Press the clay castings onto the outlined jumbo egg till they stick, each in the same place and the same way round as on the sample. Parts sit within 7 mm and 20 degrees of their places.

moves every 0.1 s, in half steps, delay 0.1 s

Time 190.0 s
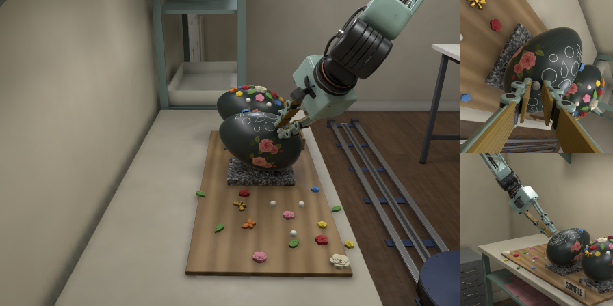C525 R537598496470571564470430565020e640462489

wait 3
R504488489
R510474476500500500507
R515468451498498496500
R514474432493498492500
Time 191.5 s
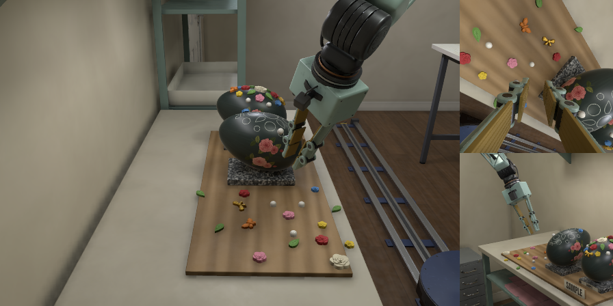C525 R539604455486593533444465575027e638469483

R490552425466484483500
R490560425466484483500
R492564430467486485500
R492566435470488487500
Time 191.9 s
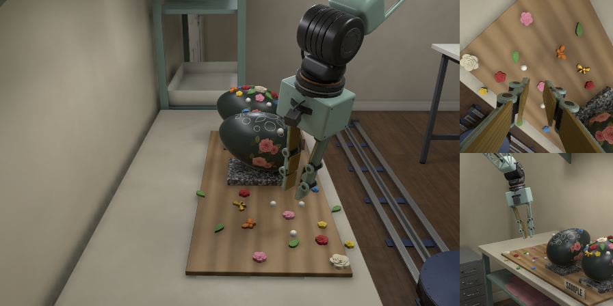C525 R537614441495599515434486573027e630478483

R493564452477492491500
R495558469484494495500
R498544487489496498500
R498530496493500500500
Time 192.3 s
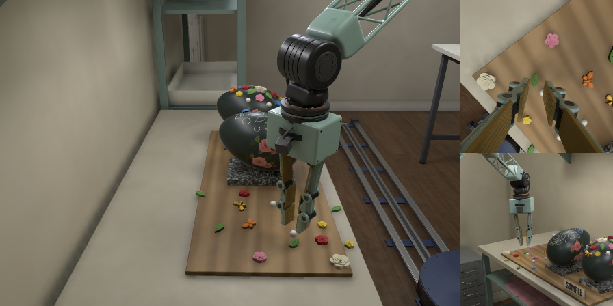C525 R536627431500600502429499570027e625486482

R499516502
R500506500
hold
hold
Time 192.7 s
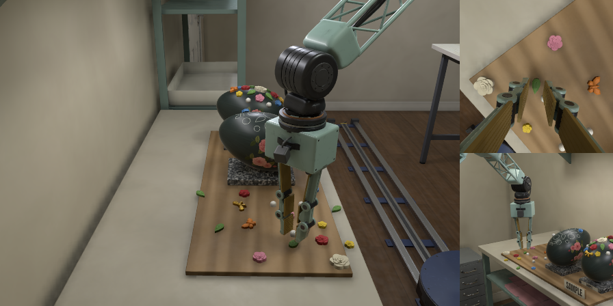C525 R536630431500600500429500571027e624486483

R500514500500498500500
R500524500
R500530500
R500522500
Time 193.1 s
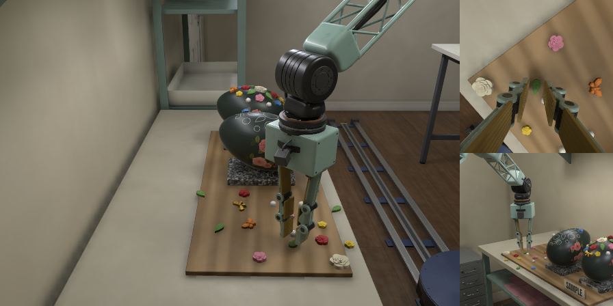C525 R535633431500600500429500570027e623489482

R500514500
R500510500
hold
R500500500500500500485
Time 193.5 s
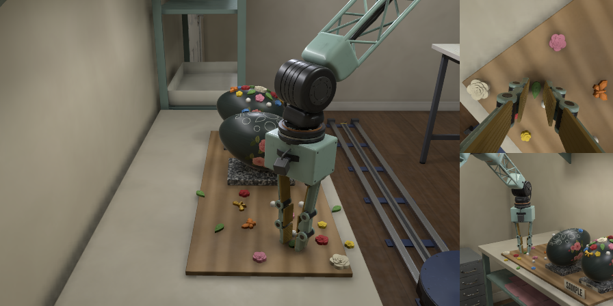C525 R536636431500600500429500570027e623490482

hold
hold
hold
R500498500
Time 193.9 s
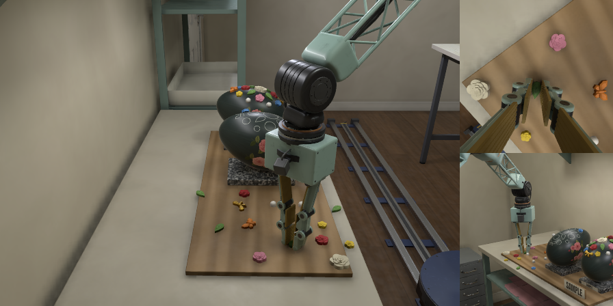C525 R536636431500600500429500570016e623490482

R500482500
R500460500500498500494
R498432511497492501500
R497414526497484501500
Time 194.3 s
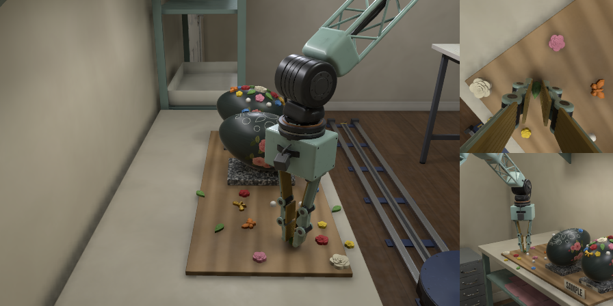C525 R536630431499600500428500569016e625485484

R492404553496472500500
R487406578494462499500
R483414597493454500500
R484422604492448502500
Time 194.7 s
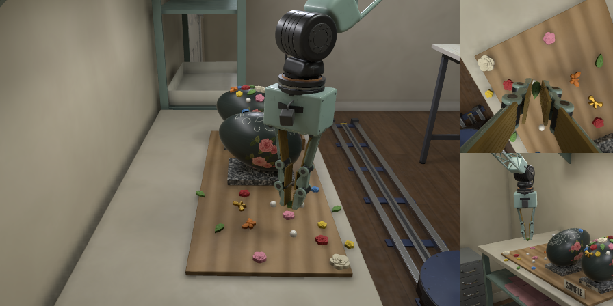C525 R534610444498600495414501550016e629469497

R484432607491444504500
R486440608493444505500
R486446608493444508500
R486448608493444508500
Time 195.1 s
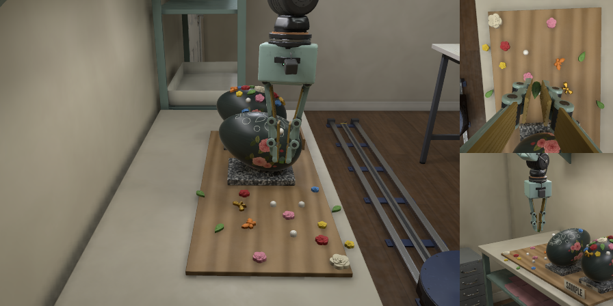C525 R531596467497599487401498511016e633457515

R486454608492444509500
R485458609494444510500
R486460615493446512500
R486464619493448512500
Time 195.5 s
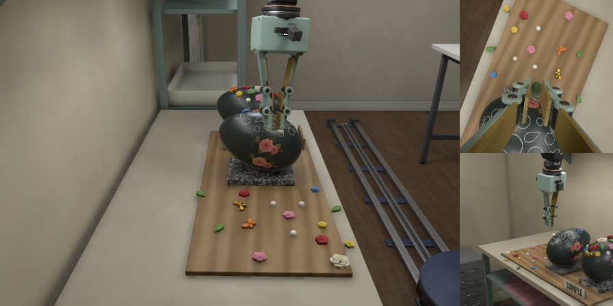C525 R528586491496598479405489469016e635450532

R486472619496454511500
R485480614497460510500
R486494596498468508500
R487514574499478506500
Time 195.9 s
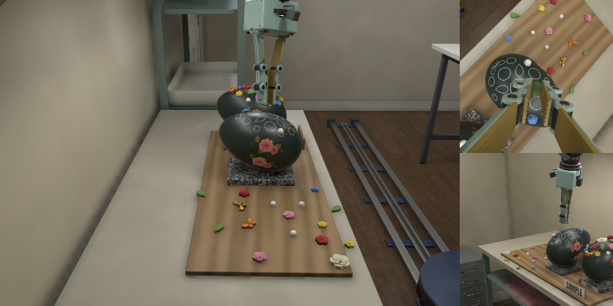C525 R525580516495596473422479441016e635448548

R491528543501488505500
R495530516502494504500
R498522499
R500512496
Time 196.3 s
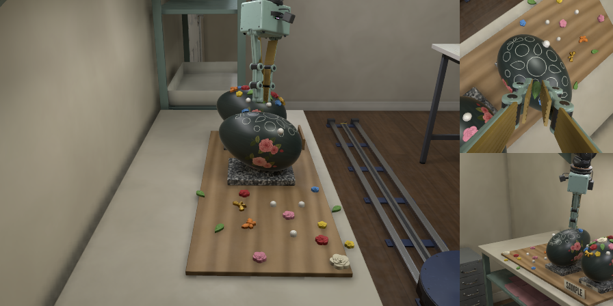C525 R523585524495596472428477435016e633451551

R501502498
hold
hold
hold
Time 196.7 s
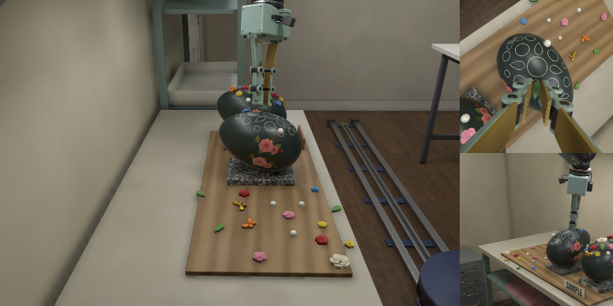C525 R523586524494596472428477434016e633450550

R499508497
R499514495498502499500
R499516495
R499512497
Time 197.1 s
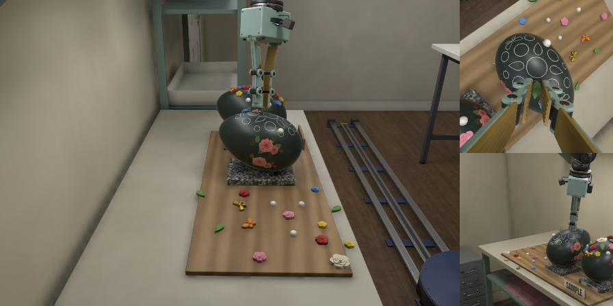C525 R523589523495596472427477435016e632452550

R499508497
R501506498
R501504498
hold
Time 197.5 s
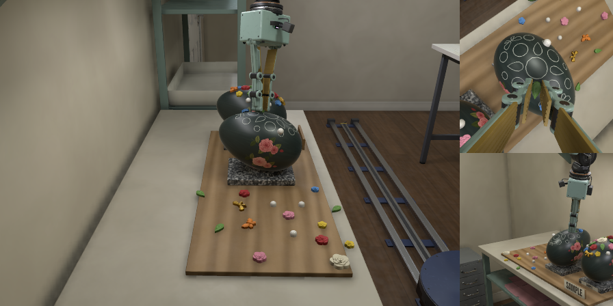C525 R523590522494596472427477435016e631452550

hold
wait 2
R500500500
R500500500500500500510
R500498500500500500505
